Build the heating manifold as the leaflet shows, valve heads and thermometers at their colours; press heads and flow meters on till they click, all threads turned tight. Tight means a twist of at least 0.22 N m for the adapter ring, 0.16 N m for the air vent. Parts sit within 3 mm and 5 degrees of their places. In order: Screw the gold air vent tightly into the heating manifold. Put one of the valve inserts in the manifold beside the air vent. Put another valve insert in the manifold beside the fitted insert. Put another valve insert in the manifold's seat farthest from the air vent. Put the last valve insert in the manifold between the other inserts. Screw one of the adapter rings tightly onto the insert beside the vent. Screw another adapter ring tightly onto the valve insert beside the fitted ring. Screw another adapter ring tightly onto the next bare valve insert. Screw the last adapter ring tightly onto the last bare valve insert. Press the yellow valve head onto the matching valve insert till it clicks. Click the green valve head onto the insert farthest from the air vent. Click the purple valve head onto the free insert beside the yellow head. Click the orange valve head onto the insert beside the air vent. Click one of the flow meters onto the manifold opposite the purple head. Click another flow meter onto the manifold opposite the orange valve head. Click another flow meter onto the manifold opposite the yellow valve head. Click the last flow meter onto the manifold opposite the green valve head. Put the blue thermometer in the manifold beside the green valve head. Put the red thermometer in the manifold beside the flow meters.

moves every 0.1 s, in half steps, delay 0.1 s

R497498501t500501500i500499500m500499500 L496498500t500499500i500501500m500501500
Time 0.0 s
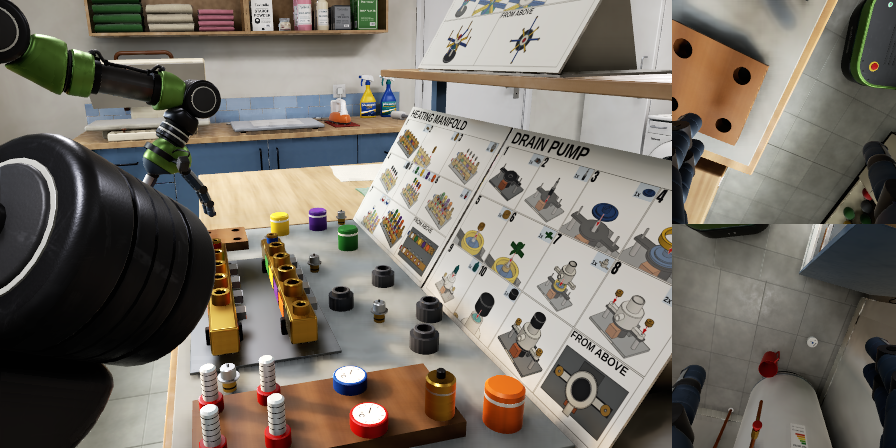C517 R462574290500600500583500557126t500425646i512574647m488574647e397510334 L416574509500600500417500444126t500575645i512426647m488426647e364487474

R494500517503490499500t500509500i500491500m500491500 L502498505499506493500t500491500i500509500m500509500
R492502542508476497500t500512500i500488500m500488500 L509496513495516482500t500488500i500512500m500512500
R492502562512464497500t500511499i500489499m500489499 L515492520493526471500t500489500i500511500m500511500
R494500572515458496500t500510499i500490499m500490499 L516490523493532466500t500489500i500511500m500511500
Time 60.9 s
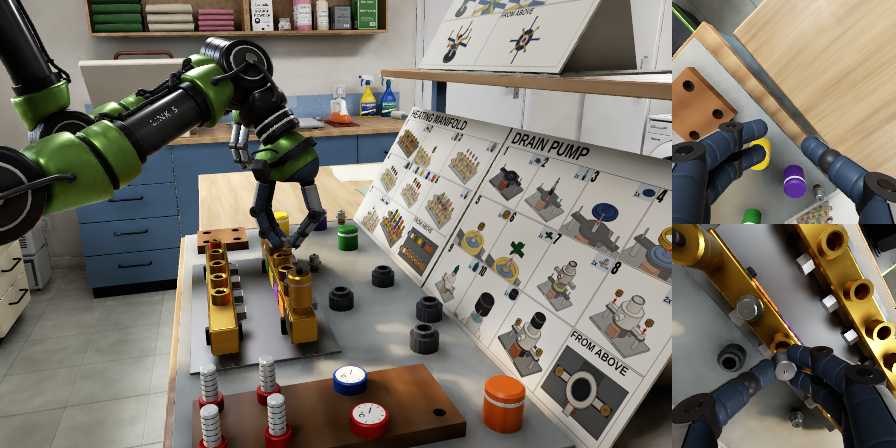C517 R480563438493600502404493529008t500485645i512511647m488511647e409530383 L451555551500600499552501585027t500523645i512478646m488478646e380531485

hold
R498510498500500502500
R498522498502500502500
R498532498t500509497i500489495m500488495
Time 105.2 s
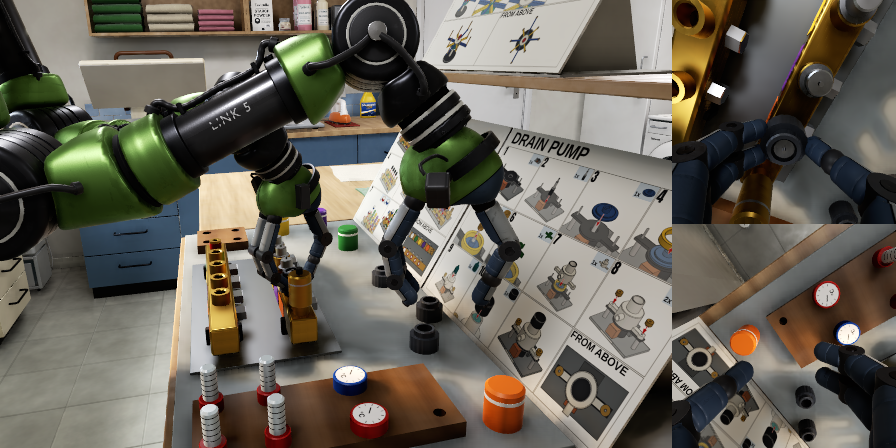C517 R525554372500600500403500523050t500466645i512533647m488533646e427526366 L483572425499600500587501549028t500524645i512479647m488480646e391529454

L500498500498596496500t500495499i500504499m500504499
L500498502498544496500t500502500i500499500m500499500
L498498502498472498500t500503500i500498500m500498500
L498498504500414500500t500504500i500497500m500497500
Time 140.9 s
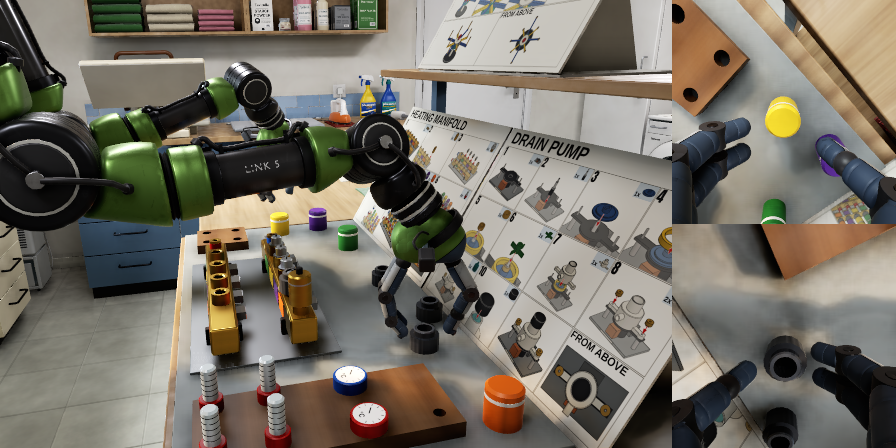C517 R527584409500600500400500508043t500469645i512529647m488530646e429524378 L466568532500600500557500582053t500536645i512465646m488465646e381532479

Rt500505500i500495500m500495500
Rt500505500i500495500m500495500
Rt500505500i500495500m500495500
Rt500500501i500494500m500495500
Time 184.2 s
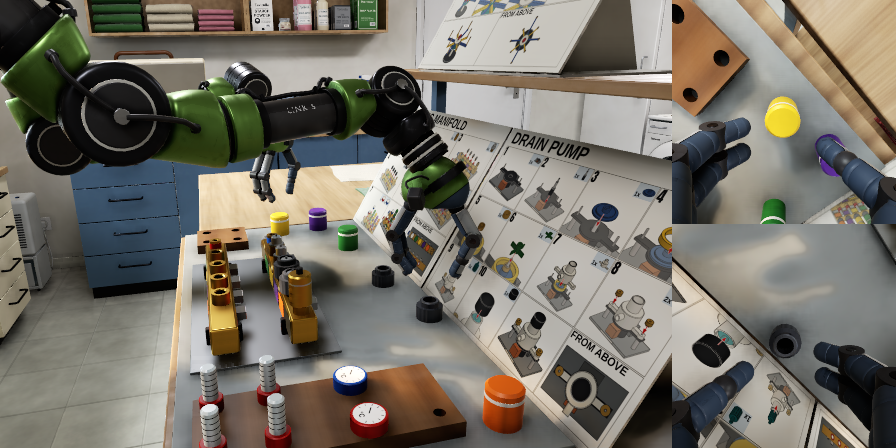C517 R532571430500600500408500539049t500466645i512532647m488533646e441512392 L466568532500600500557500582053t500536645i512465646m488465646e381532479

R498522500
R498544500
R498564498
R498566498t500503500i500496500m500496500
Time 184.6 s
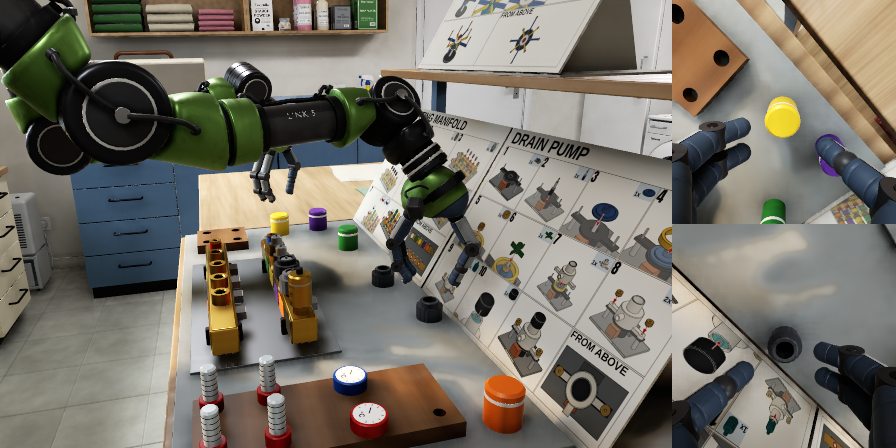C517 R532576430500600500408500539049t500466645i512532647m488533646e441512393 L466568532500600500557500582053t500536645i512465646m488465646e381532479

R498558498t500504500i500495500
R498546498i500495500m500495500
R496526498t500504500i500495500m500495500
R496512498t500504500i500495500m500496500
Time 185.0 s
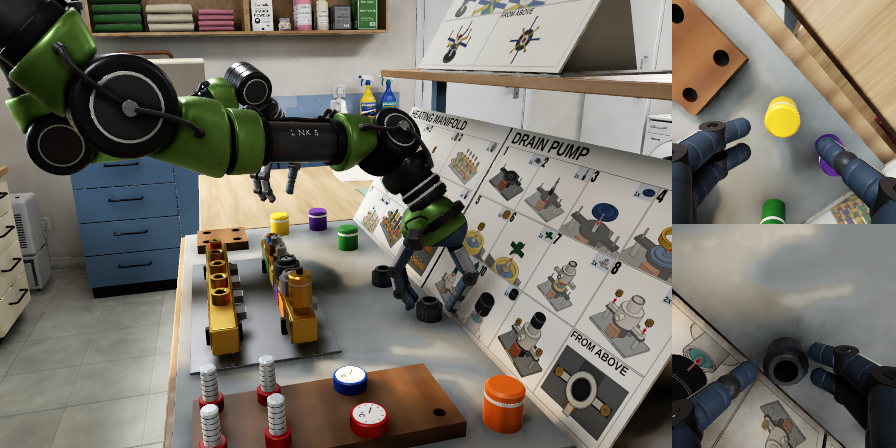C517 R532586430500600500408500538041t500470645i512528647m488528646e443511394 L467568532500600500557500582053t500536645i512465646m488465646e381532479

Rt500504500i500495500m500496500
Rt500504500i500495500m500496500
Rt500504500i500495500m500496500
Rt500499500i500501500m500496500
Rt500502499i500498499m500499499
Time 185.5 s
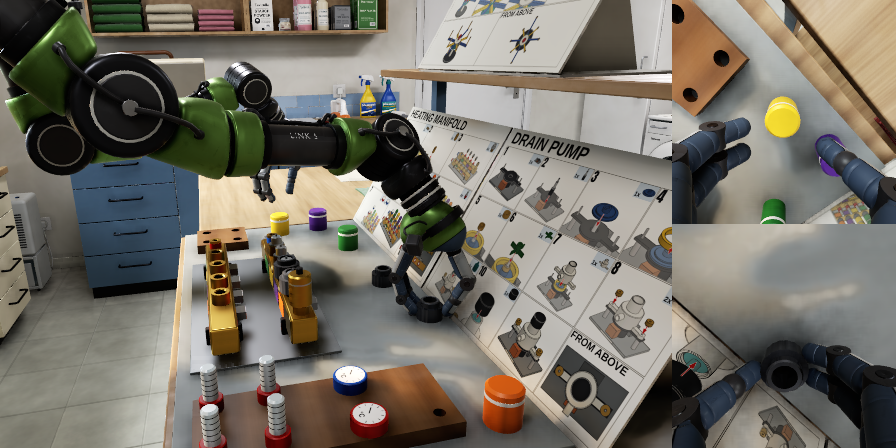C517 R532586430500600500408500539032t500474645i512523647m488523647e443511394 L466568532500600500557500582053t500536645i512465646m488465646e381532479

Rt500507498i500494498m500496499
R492490501500494498500t500509498m500495499
R477474508502486500500m500495499
R453460516502476500500i500493498m500494498
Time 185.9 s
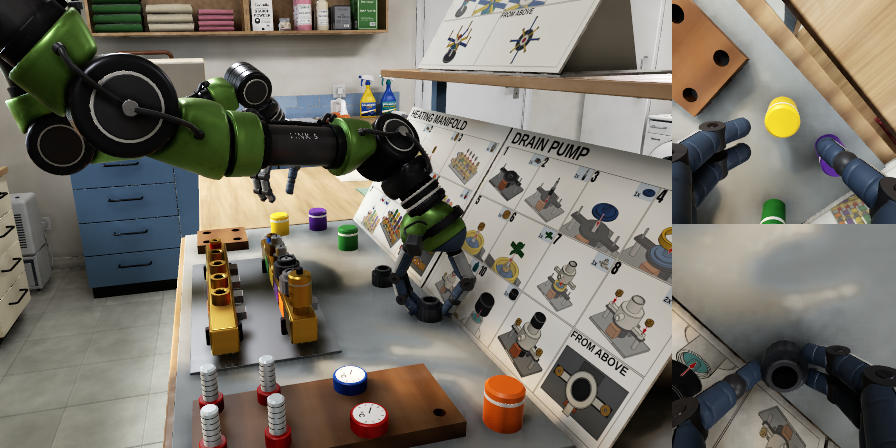C517 R532586430500600500407500538031t500475645i512522646m488523646e442511393 L467568532500600500557500582053t500536645i512465646m488465646e381532479

R430454526500466502500
R411454531500458502500t500508498i500492498m500493498
R405456534500454502500t500510497
R403456536500454502500t500511497i500491498m500492498
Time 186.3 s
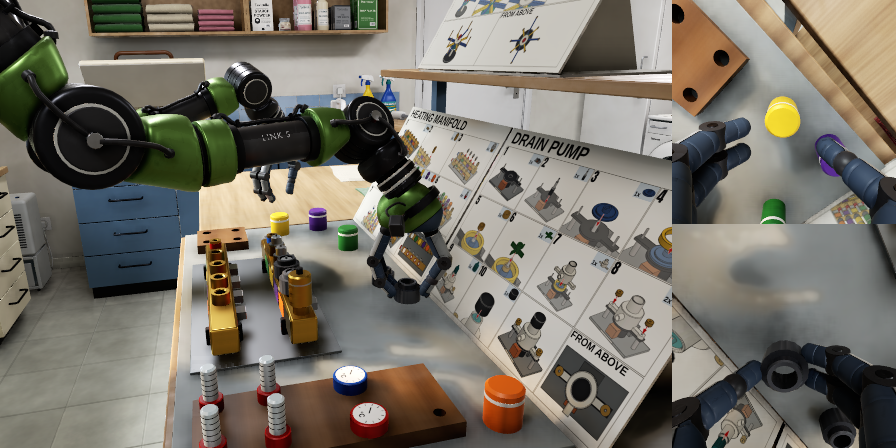C517 R522580434500600500402500521030t500475645i512522646m488523646e432519390 L466568532500600500557500582053t500536645i512465646m488465646e381532479

R405458536500454502500
R405458536500454502500
R403458536502454502500
R403456536502454502500
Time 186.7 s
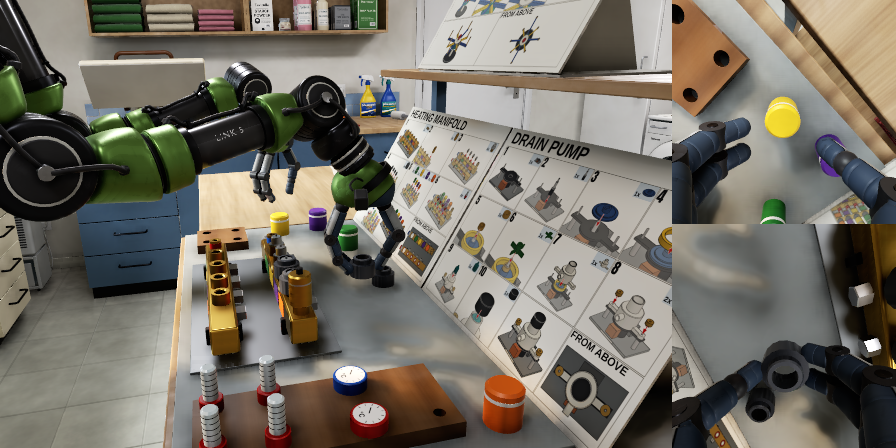C517 R506572440499600500400499494029t500476645i512522647m488523646e421525387 L466568532500600500557500582053t500536645i512465646m488465646e381532479

R403456536500454504500
R403456536500452504500
R403458538500452504500
R413466533500458502500
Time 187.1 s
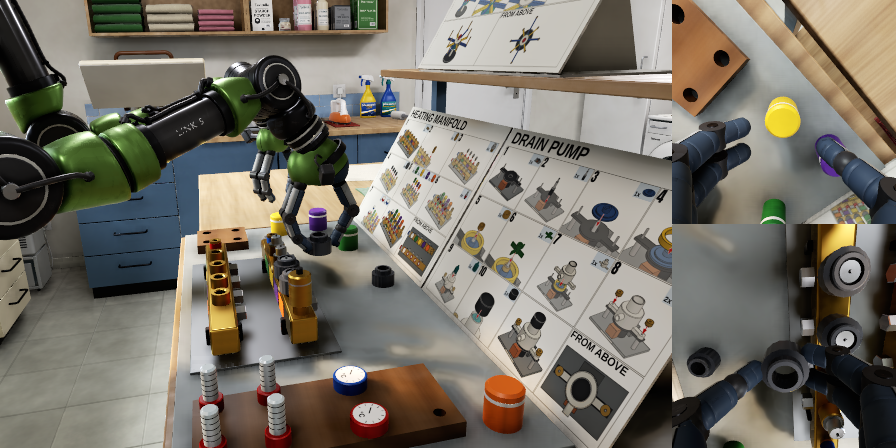C517 R489565447498600499405498468029t500476645i512522647m488523646e412529384 L466568532500600500557500582053t500536645i512465646m488465646e381532479

R432484527500466502500
R455498516500478502500
R477502506500488502500
hold
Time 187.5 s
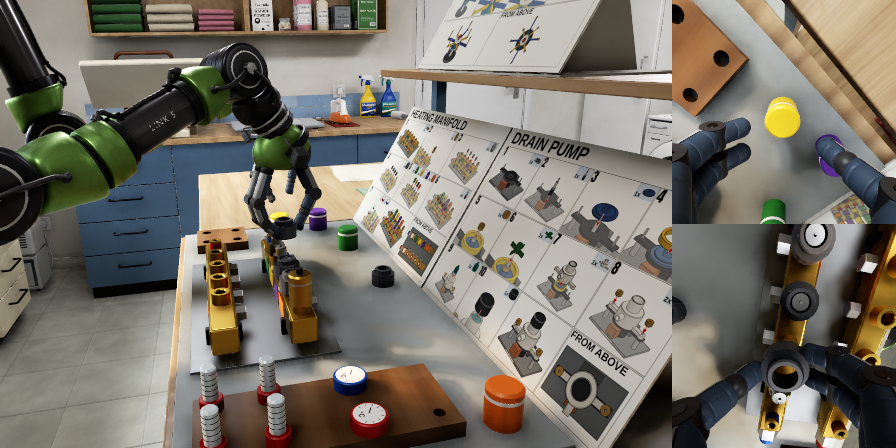C517 R476562452498600498415497447029t500476645i512522647m488523646e407530382 L466568532500600500557500582053t500536645i512465646m488465646e381532479

R498500498
hold
hold
R496510498500500498500
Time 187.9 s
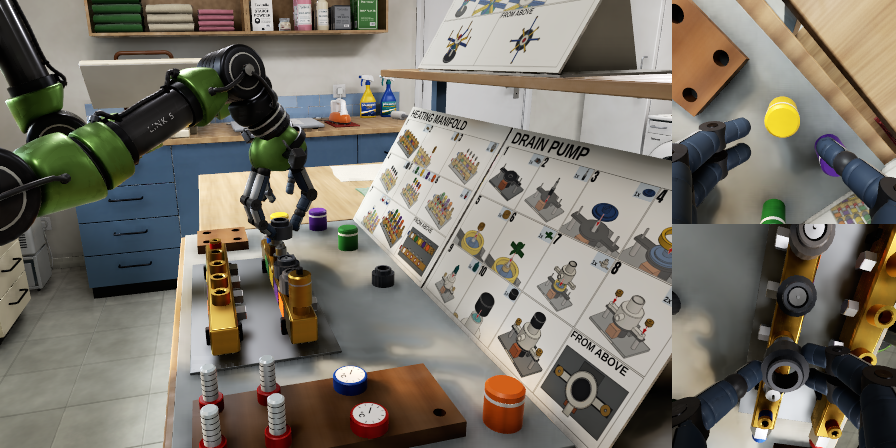C517 R476562452497600498416497446029t500476645i512522647m488523646e407530382 L467568532500600500557500582053t500536645i512465646m488465646e381532479

R496522498500500494500
R496530498
R498530498
R498528498
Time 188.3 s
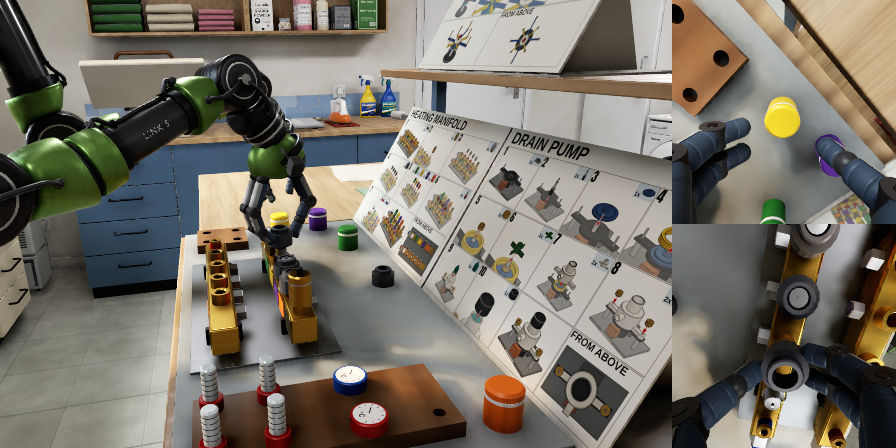C517 R476565452500600498416499446029t500476645i512522647m488523646e406531381 L466568532500600500557500582053t500536645i512465646m488465646e381532479

R498528498
R498528498
R498524498500506500500
R498516498500534500500
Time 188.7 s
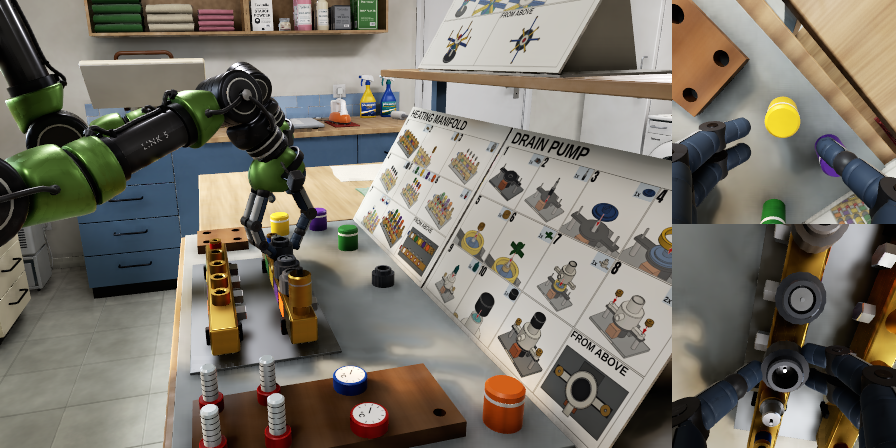C517 R476570452500600498416499446029t500476645i512522647m488523646e405531380 L466568532500600500557500582053t500536645i512465646m488465646e381532479

R498508498500568500500
R498502498500594500500
R498502498500606500500
R498502498500608500500
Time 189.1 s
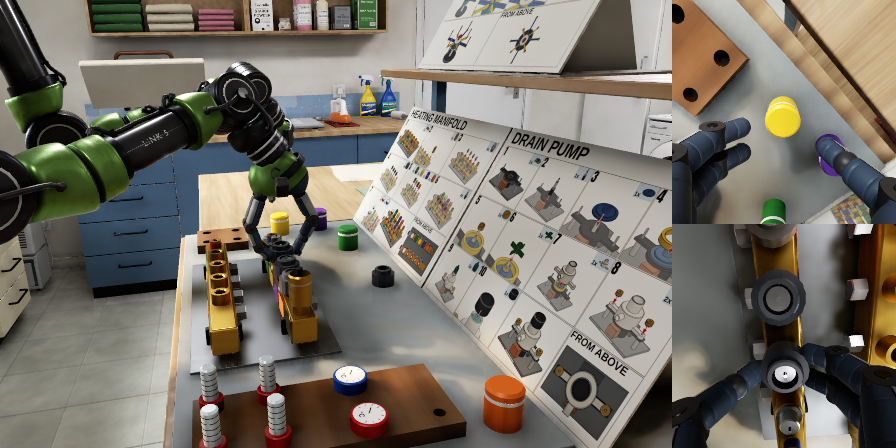C517 R476572452499600499402498481029t500476645i512522647m488522646e406531382 L466568532500600500557500582053t500536645i512465646m488465646e381532479

R498502498500608500500
R498502496498608500500
R498502496498604500500
R498502496498576498500
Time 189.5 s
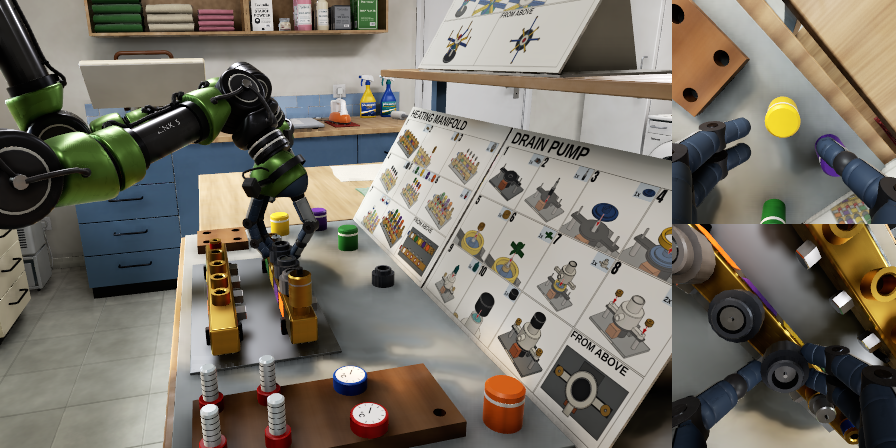C517 R476572452498600500409498542029t500476645i512522647m488522646e409528390 L466568532500600500557500582053t500536645i512465646m488465646e381532479

hold
hold
hold
hold
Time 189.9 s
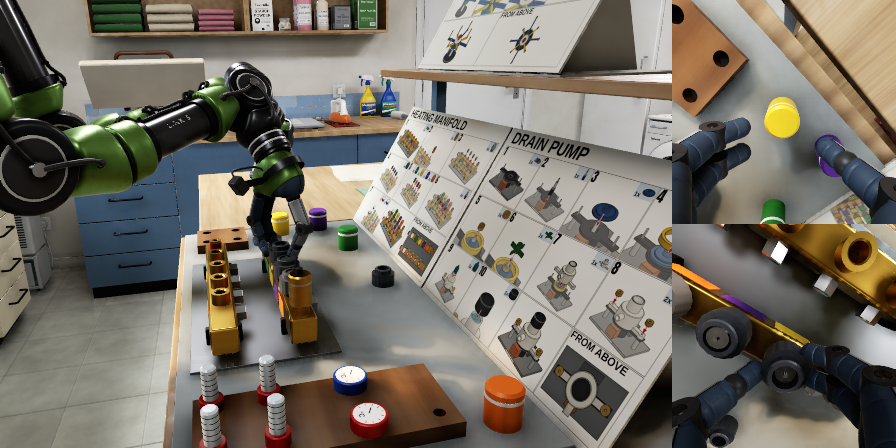C517 R476572452499600500423499563029t500476645i512522647m488522646e412526394 L466568532500600500557500582053t500536645i512465646m488465646e381532479

R498498498500500500500t500508498i500493498m500494499
R498496496500498498500t500503499i500497499m500498499
Rt500499500i500501500m500501500
R498496496500490498500t500498500i500502500m500502500
R498498498500452498500t500497500i500502500m500502500
R498498498500408500500
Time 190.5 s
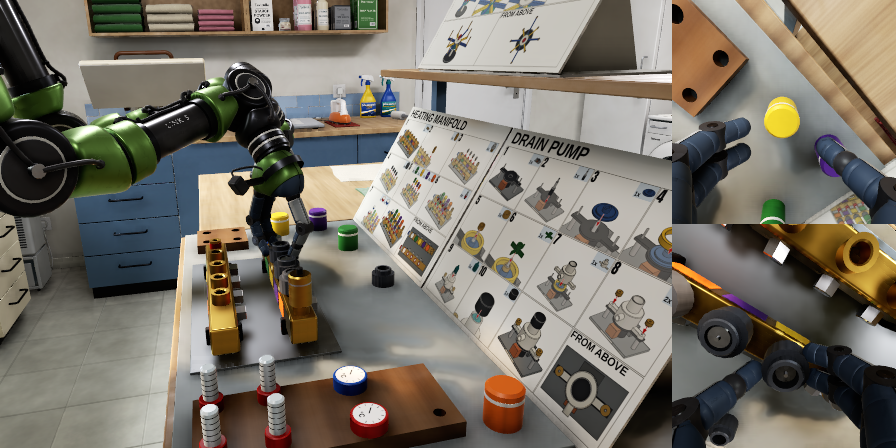C517 R476571452500600500420500561033t500474645i512524647m488525646e411527392 L467568532500600500557500582053t500536645i512465646m488465646e381532479

R498500498500376500500t500499500
R500498498502364500500i500502500m500501500
R500498500502360498500m500501500
R500498500502368498500t500499501i500495500m500496500
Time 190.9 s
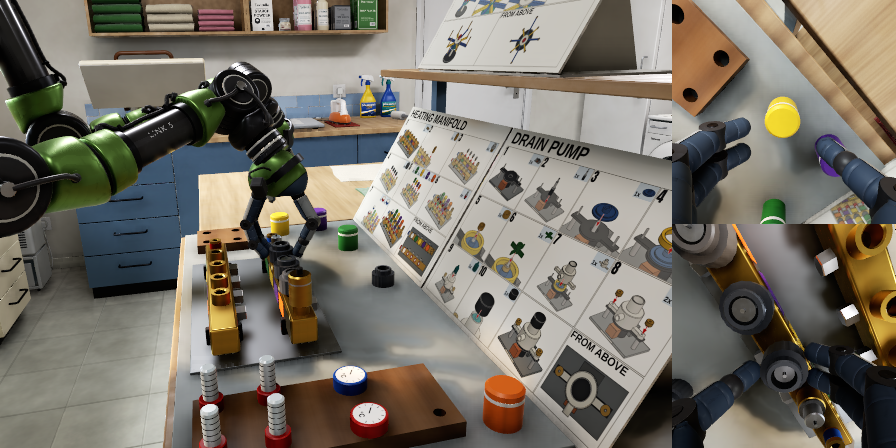C517 R476572452499600499400499506036t500472645i512525647m488526646e407530386 L466568532500600500557500582053t500536645i512465646m488465646e381532479

R500498500502406496500
R500498500502458498500
R500498498502530498500i500499500m500501500
R500498498502588500500t500506498i500494498m500496499
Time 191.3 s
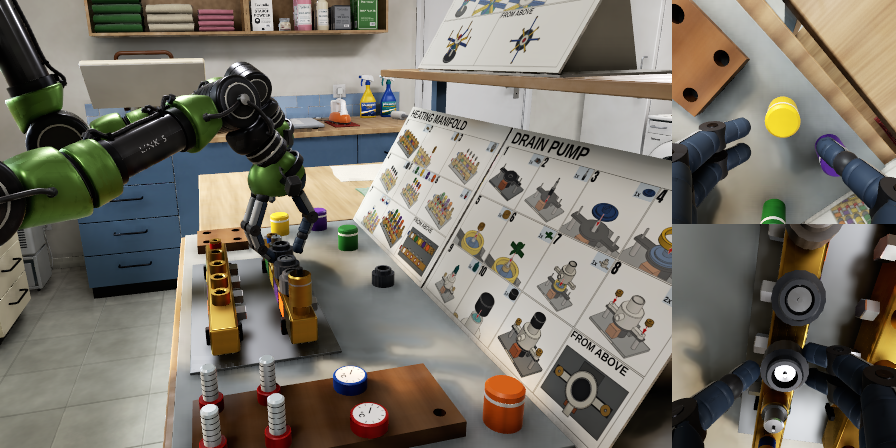C517 R476571452500600499414500449035t500471646i512524647m488523647e404532380 L466568532500600500557500582053t500536645i512465646m488465646e381532479

R500498496502626500500t500514496i500488496m500490497
R500498498502640500500t500521492i500484494m500484495
R500496498500644498500t500520493i500483494m500484495
R500496498498636498500t500514495i500488496m500488496
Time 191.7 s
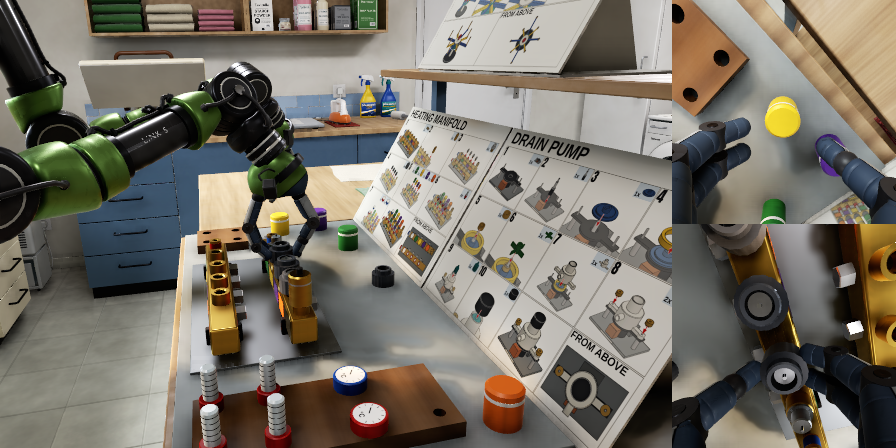C517 R476572452499600501400499505029t500476644i512521646m488522646e406530385 L467568532500600500557500582053t500536645i512465646m488465646e381532479

R500494498498598498500t500504499i500496499m500496499
R500496498498546498500t500498500i500501500m500501500
R502496498500472500500t500497500i500502500m500502500
R502496500500414500500t500497501i500502500m500502500
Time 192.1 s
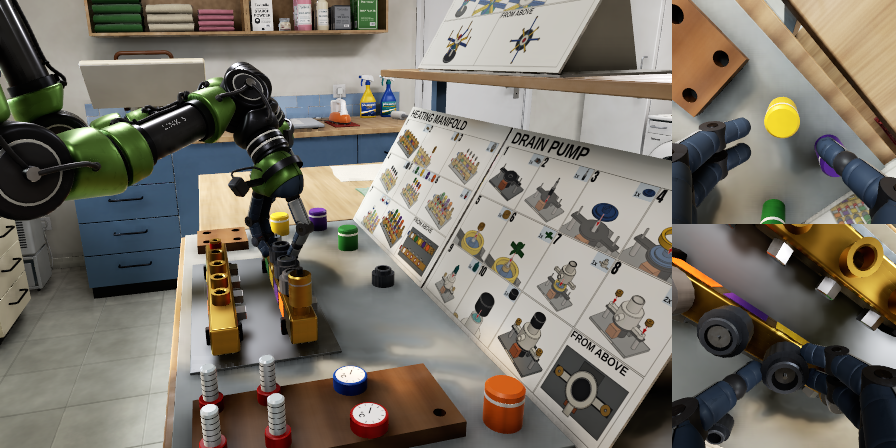C517 R476572452500600500421500561031t500475644i512522646m488523646e411526393 L466568532500600500557500582053t500536645i512465646m488465646e381532479

R500498498500376500500
R498498498500362498500
R498498498500358498500t500502500
R500498500502366498500t500503500i500496500m500496500
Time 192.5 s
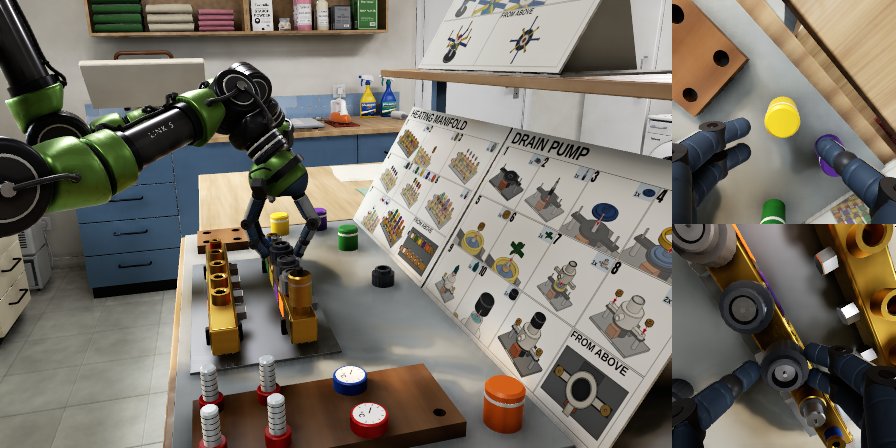C517 R476572452499600500400499496036t500472645i512524647m488525646e406530383 L466568532500600500557500582053t500536645i512465646m488465646e381532479

R500498500502406498500t500504500i500495500
R500498500502458498500t500504500i500495500m500496500
R500498498502530498500i500497499
R498500498502588500500t500511496i500490496m500491497
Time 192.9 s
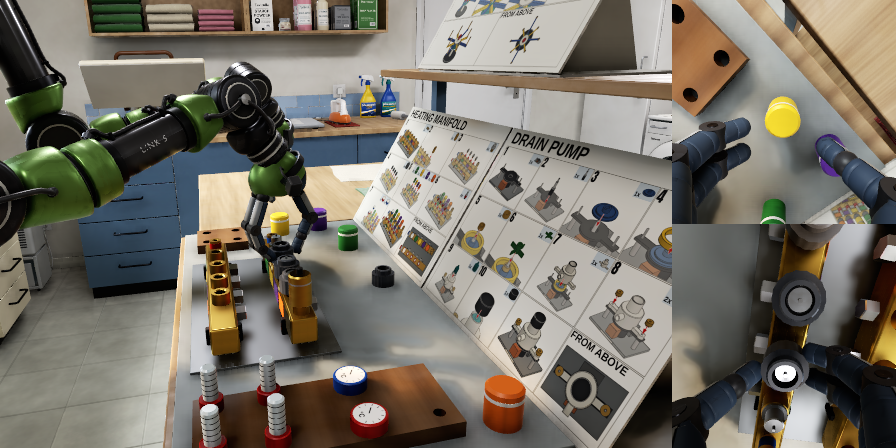C517 R476571452500600499414500449031t500475645i512523647m488523647e405531380 L466568532500600500557500582053t500536645i512465646m488465646e381532479

R498500498502624500500t500519493i500484494m500484495
R500498498500640498500t500521492i500483494m500483494
R500498498500642498500t500521492i500483494m500483494
R498498498498636498500t500516495i500487496m500487496
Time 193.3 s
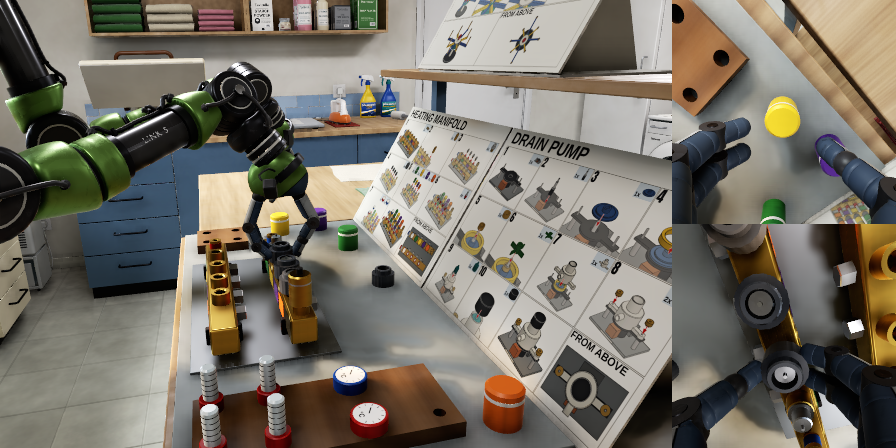C517 R476572452499600501401499515028t500477644i512521646m488522646e408529387 L467568532500600500557500582053t500536645i512465646m488465646e381532479

R500496496498596498500t500505499i500496499m500495499
R500496498498544500500t500499500i500501500m500501500
R500498498498472500500t500498500i500502500m500502500
R500498498500414502500t500497500i500502500m500502500
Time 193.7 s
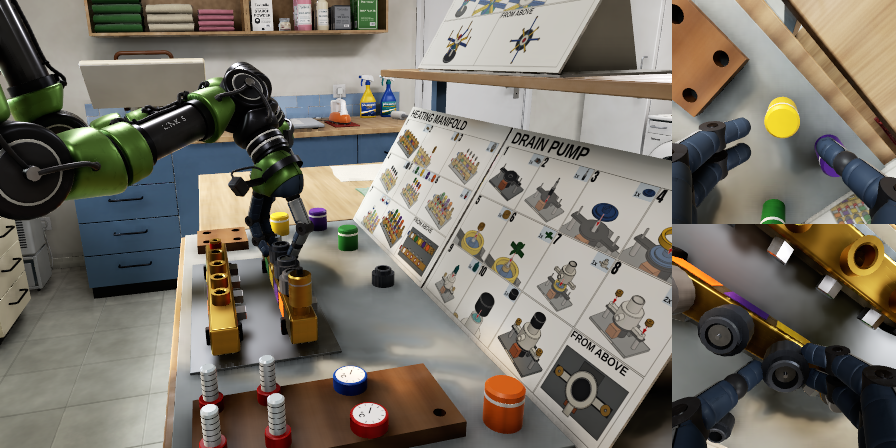C517 R476572452501600500421500561030t500476645i512523646m488523647e411526393 L466568532500600500557500582053t500536645i512465646m488465646e381532479

R498500498500376500500
R498498498500362500500
R498498500500358498500
R500498500502366498500t500503501i500496500m500496500
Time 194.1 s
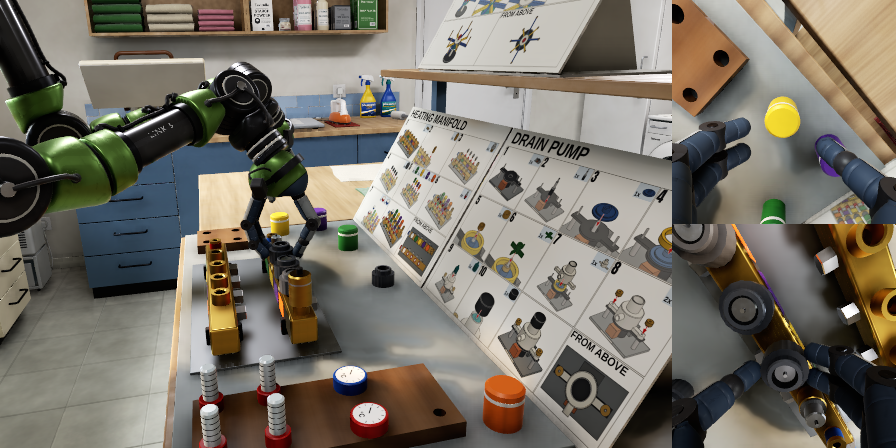C517 R476572452499600500400499507035t500473645i512525647m488525647e407530386 L466568532500600500557500582053t500536645i512465646m488465646e381532479

R500498500502404498500t500500501i500495500m500495500
R500498498504458498500t500498500i500495500m500495500
R500498498502530498500t500504499i500497499m500498499
R500500496502588500500t500513496i500490497m500491497
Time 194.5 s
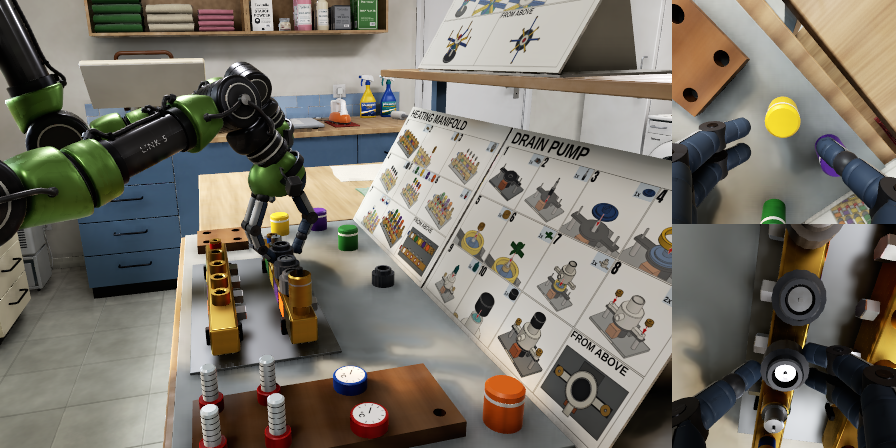C517 R476571452500600499414500449033t500473646i512523647m488523647e405531380 L466568532500600500557500582053t500536645i512465646m488465646e381532479

R500498498500626500500t500521493i500485495m500485495
R500498498500640500500t500522492i500483494m500483494
R498498496500642498500m500482494
R498496496498634498500t500516495i500487496m500487496
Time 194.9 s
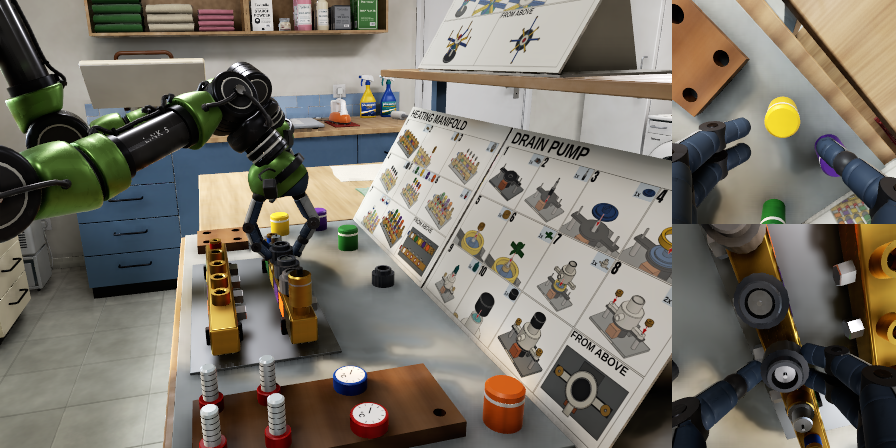C517 R476572452499600500400499506028t500476644i512522646m488521646e407530385 L467568532500600500557500582053t500536645i512465646m488465646e381532479

R498496496498596498500t500505499i500495499m500496499
R498496496498544498500t500499500i500501500m500501500
R500498498500470500500t500498500i500502500m500502500
R500498498500412500500t500497500i500503500m500502500
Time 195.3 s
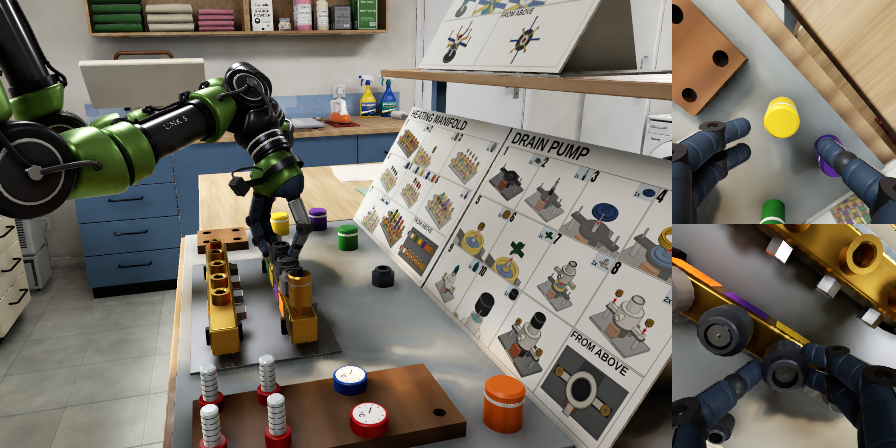C517 R476572452500600500421500562031t500475645i512523647m488523647e411526393 L467568532500600500557500582053t500536645i512465646m488465646e381532479

R498498498500374500500
R498498498500362498500m500501500
R500498500500358498500t500501500
R502498500502364498500t500503501i500495500m500495500
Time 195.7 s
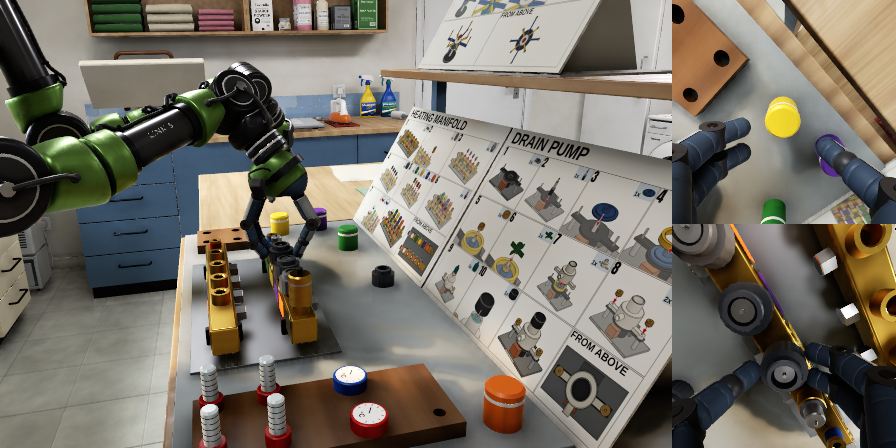C517 R476572452499600500400499507036t500472645i512525647m488525647e407530385 L466568532500600500557500582053t500536645i512465646m488465646e381532479

R502498502502404498500t500499501
R500498500504456498500i500494500m500495500
R500498498502530498500t500504499i500497499m500497499
R500498496502586500500t500514496i500490497m500490497
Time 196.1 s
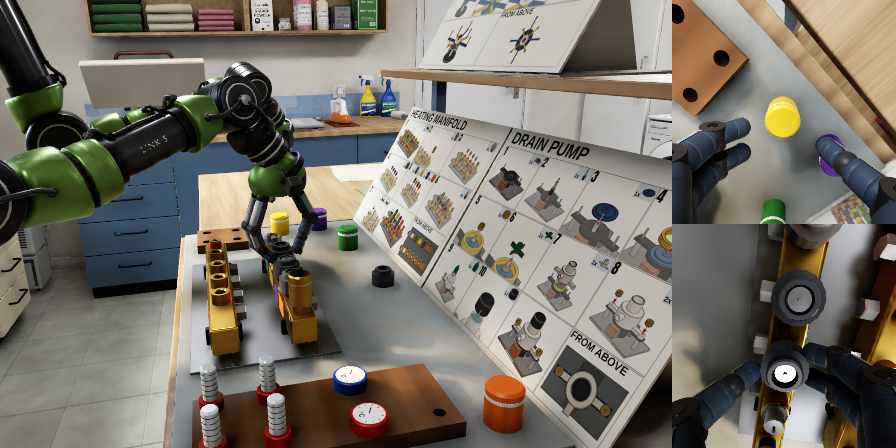C517 R476572452500600499414499449034t500472646i512523647m488523647e405531380 L466568532500600500557500582053t500536645i512465646m488465646e381532479

R500498498500624500500t500522492i500484494m500484494
R500498498500640498500t500522492i500483494m500482494
R500496498500644498500t500515495i500488496m500487495
R500496498500636496500t500511497i500491497m500490497
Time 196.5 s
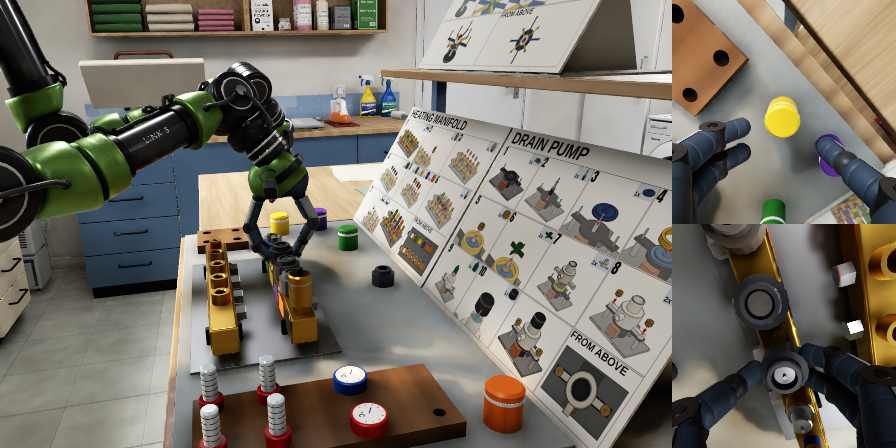C517 R476572452499600500400499505028t500476644i512521646m488522647e407530385 L467568532500600500557500582053t500536645i512465646m488465646e381532479

R500496496498596498500t500504499i500497499m500496499
Rt500499500i500501500m500501500
Rt500498500i500501500m500502500
Rt500496500i500502500m500502500
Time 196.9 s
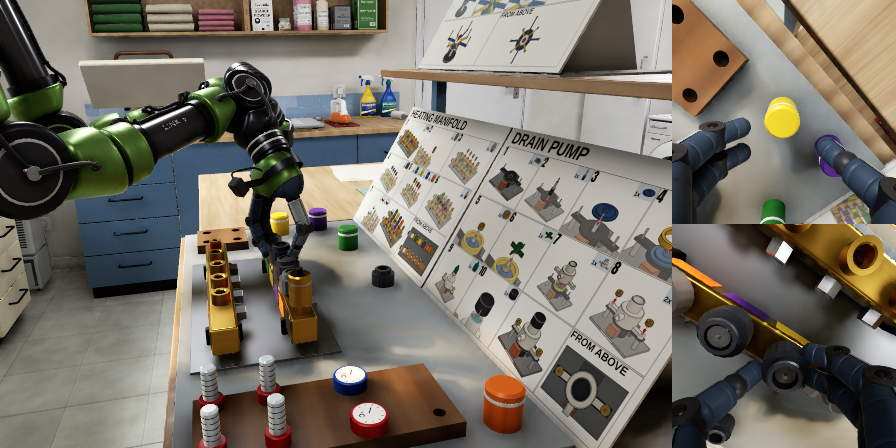C517 R476572452500600500421500562031t500475645i512523647m488523647e411526393 L466568532500600500557500582053t500536645i512465646m488465646e381532479

Rt500497500
Rt500499500
Rt500501500
Rt500502500
R498498500500476500500m500500499
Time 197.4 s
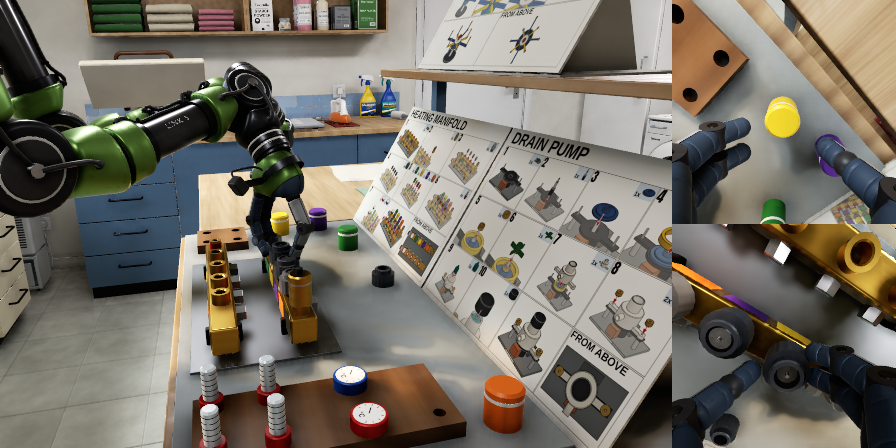C517 R476572451500600500422500563036t500472645i512525647m488526647e412526393 L466568532500600500557500582053t500536645i512465646m488465646e381532479

R498498500502432500500i500499499
R498500500502390500500
R498500498500366500500
R498498498500360498500
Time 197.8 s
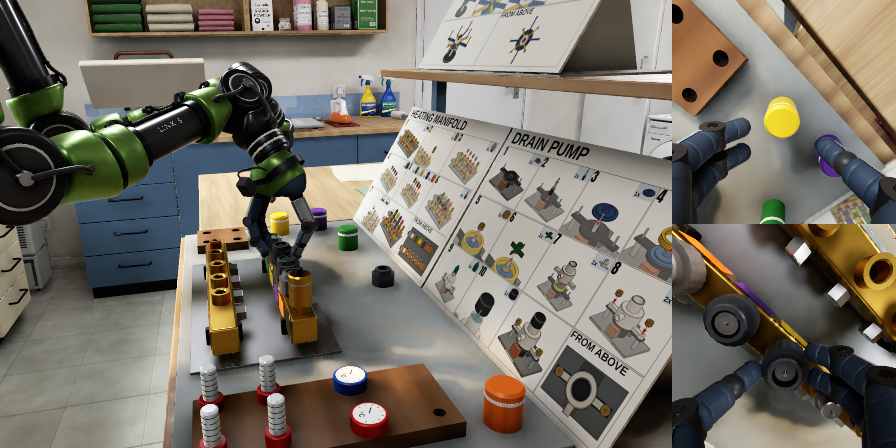C517 R476572452499600500407499536034t500474645i512525646m488525646e409528389 L467568532500600500557500582053t500536645i512465646m488465646e381532479

R498498498502358498500
R500498500502384498500t500499501i500496501m500496501
R502498500504428498500
R500498500502494498500i500496500m500496500
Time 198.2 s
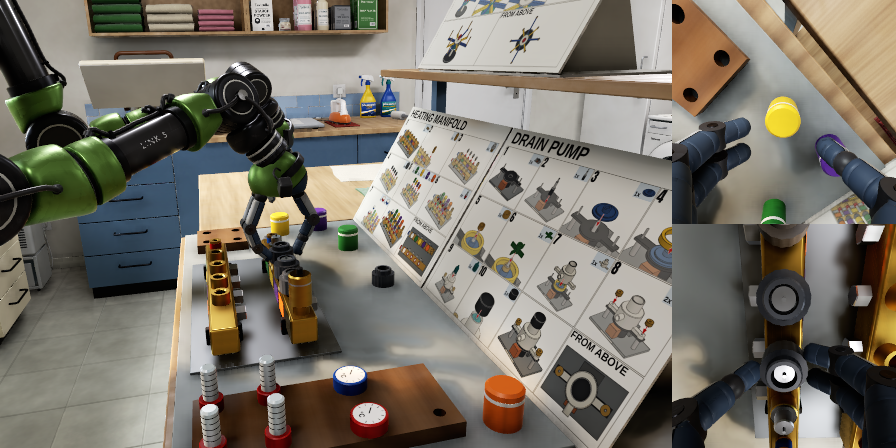C517 R476572452499600499409499459034t500473645i512524646m488525646e405531381 L466568532500600500557500582053t500536645i512465646m488465646e381532479

R498498496502562498500t500504499m500497499
R498500496500610500500t500513496i500490497m500491497
R500500498500636500500t500520493i500485495m500485495
R500498498500642498500t500521492i500484494m500483494
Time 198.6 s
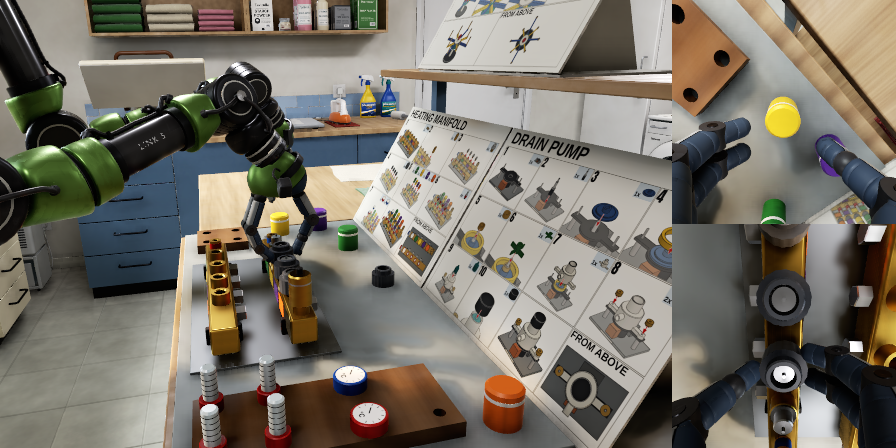C517 R476572452499600500401499484029t500475645i512521646m488522646e406530384 L466568532500600500557500582053t500536645i512465646m488465646e381532479

R500498498500644498500t500521492i500483494m500483494
R500496496498620498500t500510497i500491497m500491497
R500496496498574498500t500499500i500500501m500500501
R500496498498508498500t500498500i500502500m500502500
